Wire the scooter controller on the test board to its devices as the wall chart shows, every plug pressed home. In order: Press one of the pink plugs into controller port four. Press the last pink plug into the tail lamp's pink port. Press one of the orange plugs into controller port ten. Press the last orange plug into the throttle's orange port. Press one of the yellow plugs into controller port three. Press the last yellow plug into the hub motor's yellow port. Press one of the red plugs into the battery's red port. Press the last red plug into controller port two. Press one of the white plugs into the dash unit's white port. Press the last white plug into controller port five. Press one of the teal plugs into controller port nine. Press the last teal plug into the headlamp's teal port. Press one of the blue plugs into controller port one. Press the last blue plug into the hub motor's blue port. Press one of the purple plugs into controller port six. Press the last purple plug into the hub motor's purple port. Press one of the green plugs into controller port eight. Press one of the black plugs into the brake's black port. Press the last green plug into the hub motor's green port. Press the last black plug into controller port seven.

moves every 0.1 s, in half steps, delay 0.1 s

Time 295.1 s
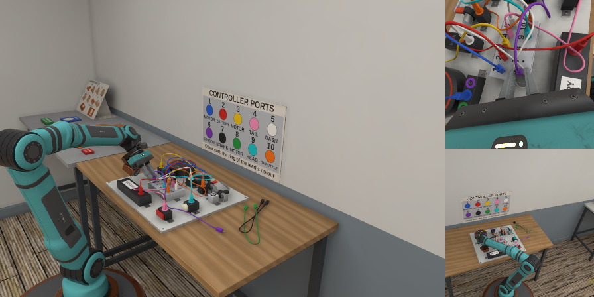C519 R424662608557576470454500411019

hold
R499498498
R496490500
R492478502
R487452505501506502500
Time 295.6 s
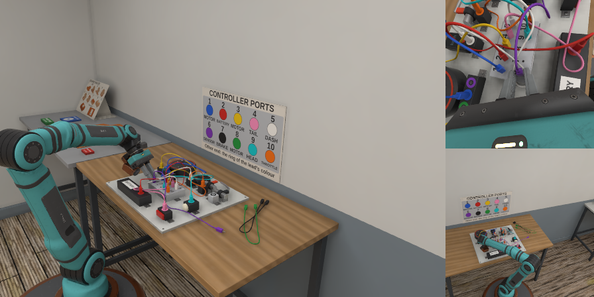C519 R424661608557576470454500411019

R481426507505512504500
R478394509507528510500
R476370506513546516500
R486356499518566522500
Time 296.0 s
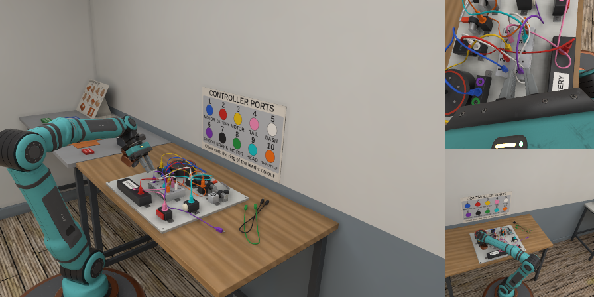C519 R422650609553579468447500415019

R497352488525582527500
R518368471528588526500
R534388455532590524500
R550420440534586519500
